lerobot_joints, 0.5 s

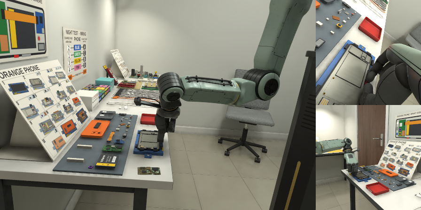R joints -80 4 90 -35 -109 109, 260 348 21, 0 0 -100, 81 -58 0, 0, tips 22 43 129, 25 68 131, 8 54 76, -14 52 67. Torso joints 700. Base. Camera -387 771 376, 82 -50 -27, -50 -86 8
{"j1.pos": -80.3, "j2.pos": 4.0, "j3.pos": 90.5, "j4.pos": -34.7, "j5.pos": -108.9, "j6.pos": 108.7, "grip.pos": 0, "thumb_x.pos": 22.3, "thumb_y.pos": 42.9, "thumb_z.pos": 129.0, "index_x.pos": 24.7, "index_y.pos": 67.7, "index_z.pos": 131.0, "middle_x.pos": 8.3, "middle_y.pos": 53.7, "middle_z.pos": 76.2, "ring_x.pos": -13.6, "ring_y.pos": 51.5, "ring_z.pos": 66.9, "t1.pos": 700.1, "forward.pos": 0.0, "left.pos": 0.0, "turn_left.pos": 0.0}

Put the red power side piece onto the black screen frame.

{"j1.pos": -80.5, "j2.pos": 3.6, "j3.pos": 89.9, "j4.pos": -34.9, "j5.pos": -107.8, "j6.pos": 108.3, "grip.pos": 0, "thumb_x.pos": 22.8, "thumb_y.pos": 48.0, "thumb_z.pos": 126.4, "index_x.pos": 25.5, "index_y.pos": 64.5, "index_z.pos": 128.8, "middle_x.pos": 8.4, "middle_y.pos": 52.9, "middle_z.pos": 76.7, "ring_x.pos": -13.6, "ring_y.pos": 51.6, "ring_z.pos": 66.8, "t1.pos": 700.1, "forward.pos": 0.0, "left.pos": 0.0, "turn_left.pos": 0.0}
